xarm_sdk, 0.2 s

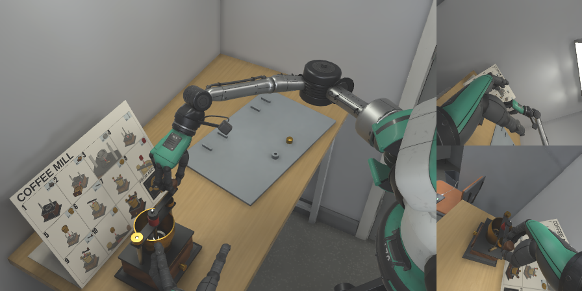R 567 -252 223, 4 8 -100, 62 78 8, 13, tips 15 32 124, 24 60 126, 5 60 125, -10 43 56, -22 42 51. L 499 56 396, -4 -98 17, -99 6 12, 96, tips 15 12 123, 21 -106 124, 4 -106 125, -13 -107 122, -28 -104 102. Base. Camera 448 534 1096, 1 -73 -69, -100 -1 0
right.set_servo_cartesian([567.2, -252.1, 222.5, 175.2, -1.1, 141.9])
right.set_gripper_position(113)
right.move_thumb(14.8, 32.1, 123.9)
right.move_index(24.0, 59.8, 125.9)
right.move_middle(5.3, 60.1, 125.4)
right.move_ring(-9.7, 42.8, 55.9)
right.move_little(-22.0, 42.2, 50.7)
left.set_servo_cartesian([499.0, 56.4, 395.5, 33.7, -77.9, 53.2])
left.set_gripper_position(850)
left.move_thumb(15.1, 12.0, 123.1)
left.move_index(21.1, -105.6, 124.2)
left.move_middle(4.0, -106.2, 125.3)
left.move_ring(-12.6, -106.9, 121.5)
left.move_little(-28.1, -104.4, 102.2)
base.move(0.0, 0.0, 0.0)

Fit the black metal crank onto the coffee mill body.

right.set_servo_cartesian([566.6, -251.9, 220.3, 175.1, -1.1, 141.9])
right.set_gripper_position(0)
right.move_thumb(16.9, 50.0, 118.0)
right.move_index(21.6, 47.7, 121.7)
right.move_middle(5.3, 53.2, 122.6)
right.move_ring(-9.8, 43.0, 55.9)
right.move_little(-21.7, 42.2, 50.6)
left.set_servo_cartesian([498.9, 56.5, 395.5, 33.6, -77.9, 53.2])
base.move(-0.1, 0.0, 0.0)
